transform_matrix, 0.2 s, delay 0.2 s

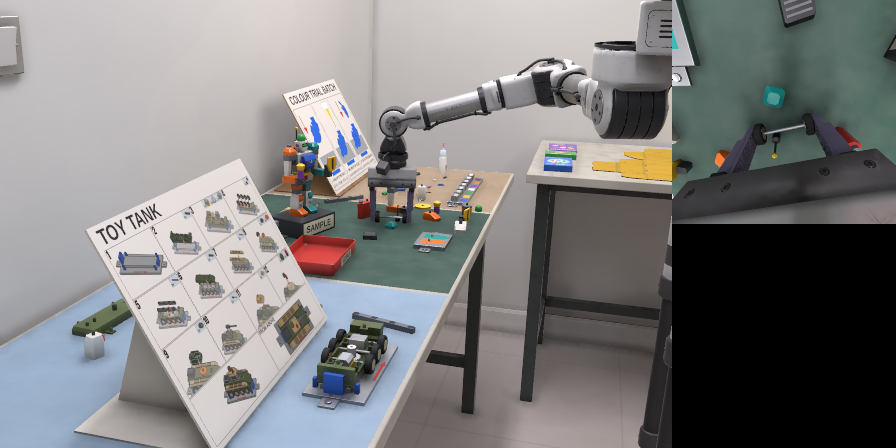R 737 -290 18, 1 0 -100, 97 24 1, 73. Base. Camera 254 1427 520, 33 -90 -28, -94 -34 1
matrix: -0.236 0.972 0.005 0.737 0.972 0.236 0.002 -0.290 0.001 0.006 -1.000 0.018; gripper: 0.073
base: 0.000 0.000 0.000

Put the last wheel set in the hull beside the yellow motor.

matrix: -0.236 0.972 0.006 0.736 0.972 0.236 0.002 -0.286 0.001 0.006 -1.000 0.077; gripper: 0.068
